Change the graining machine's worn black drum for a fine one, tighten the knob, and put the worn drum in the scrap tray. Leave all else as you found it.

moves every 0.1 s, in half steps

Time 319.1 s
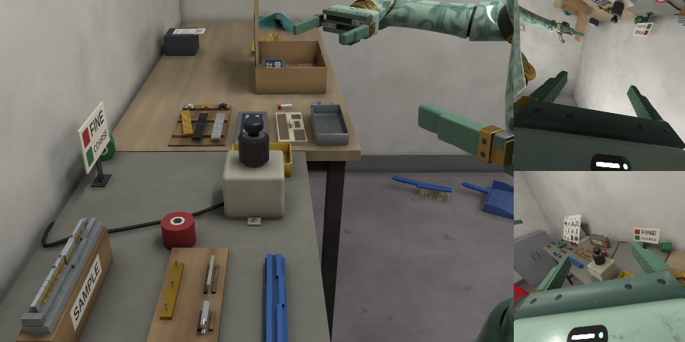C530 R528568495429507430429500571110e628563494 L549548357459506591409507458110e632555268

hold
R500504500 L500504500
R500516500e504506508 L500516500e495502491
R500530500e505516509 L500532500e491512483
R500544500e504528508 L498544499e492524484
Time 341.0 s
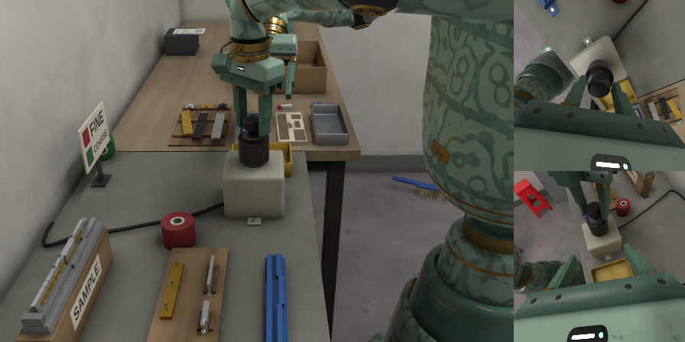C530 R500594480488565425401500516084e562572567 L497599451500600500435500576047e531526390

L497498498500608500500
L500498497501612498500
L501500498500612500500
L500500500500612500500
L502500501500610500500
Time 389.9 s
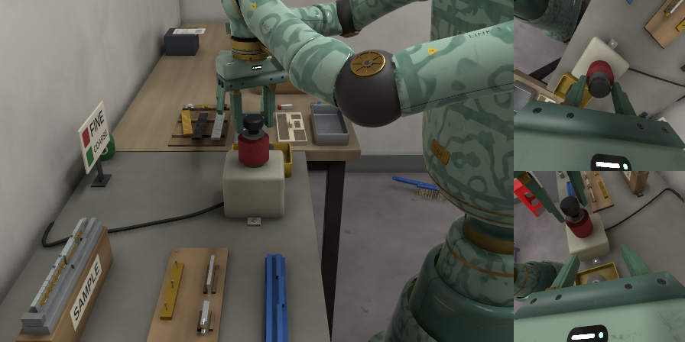C530 R489602478489564424401500514076e554575561 L497598451501600500412500453047e534559391

L501504498499392502500
L501500498499390502500
L502496501500388500500
L500498500500388500500
L501498498499388502500
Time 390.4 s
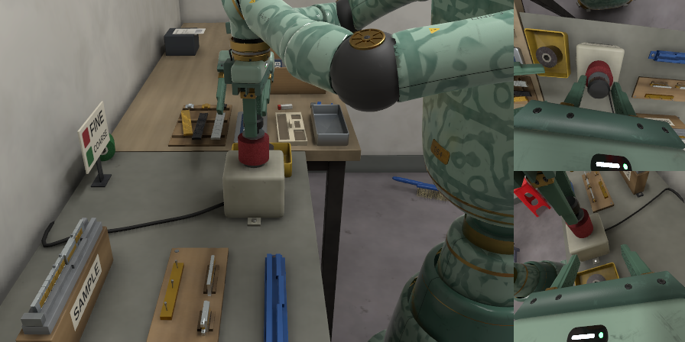C530 R489602478489564424401500514076e554575561 L497599451500600500495500400047e532553388

L501498498499390502500
L500498500500390500500
L500498500498388499500
L500498500498388499500
L502496501499390502500e497480498
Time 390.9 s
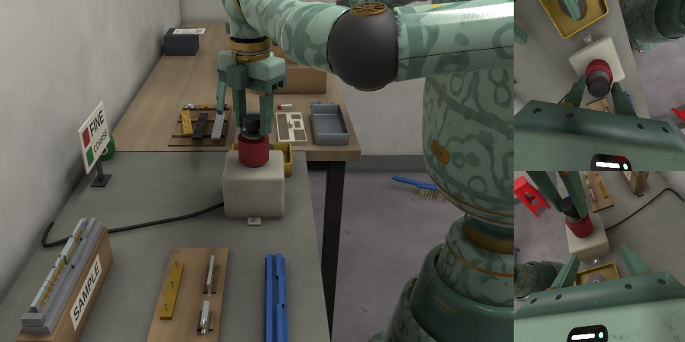C530 R489602478489564424401500514076e554575561 L497598451500600500583500444047e530545387

L502496501499390502500
L501498498500388500500
L498498499500388500500
L501498498500390500500
L500498500500390500500
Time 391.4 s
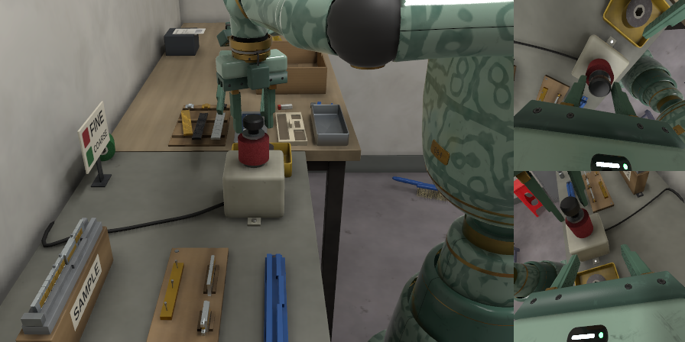C530 R489602478489564424401500514076e554575561 L497598451500600501591500542047e530539386

L500498500498388499500
L500498500498388499500
L502496501499390502500
L502496501499390502500
L502498501500390500500
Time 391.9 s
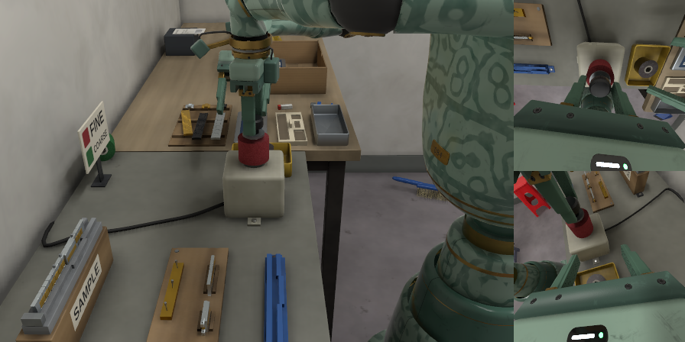C530 R489602478489564424401500514076e554575561 L497598451500600500511500599047e530531388

L500498500500388500500
L500498500500388500500
L501498498500390500500
L503498500500396500460
L502498501500428500460
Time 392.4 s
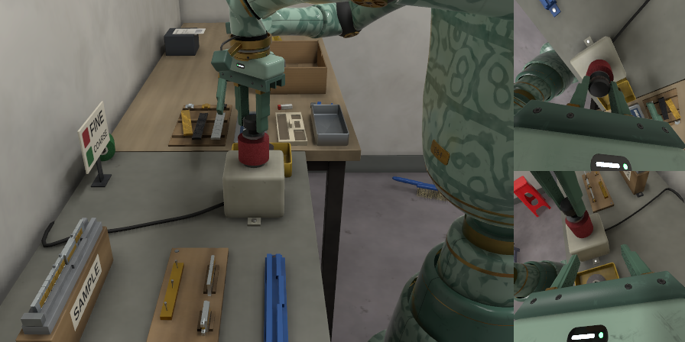C530 R489602478489564424401500514076e554575561 L497598451500600500424500565035e531523390

L500498500500470500465
L501498498500532500500e499502502
L501498498500584500500
L501498498500608500500
L501500498500612500500
